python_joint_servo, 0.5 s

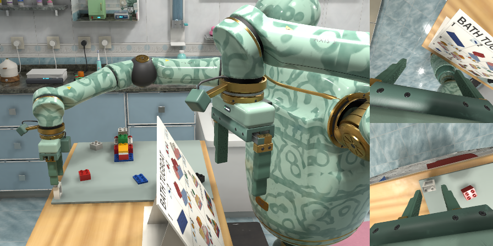R joints 103 25 -112 47 -102 94 -168, 641 -282 71, 0 -1 -100, -34 -94 1, 46. L joints 158 54 -127 108 164 -117 84, 406 295 314, -1 1 -100, 0 -100 -1, 110. Torso joints 315. Base. Camera 717 816 619, -36 -86 -35, -92 39 0
right.servo_j([1.795, 0.438, -1.952, 0.827, -1.778, 1.646, -2.939])
right.gripper.move(0.046)
left.servo_j([2.755, 0.936, -2.210, 1.891, 2.864, -2.045, 1.473])
left.gripper.move(0.110)
torso.move(0.315)
base.move(0.000, 0.000, 0.000)

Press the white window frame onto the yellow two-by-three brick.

right.servo_j([1.769, 0.409, -1.948, 0.775, -1.774, 1.634, -2.943])
left.servo_j([2.755, 0.935, -2.210, 1.892, 2.865, -2.045, 1.474])
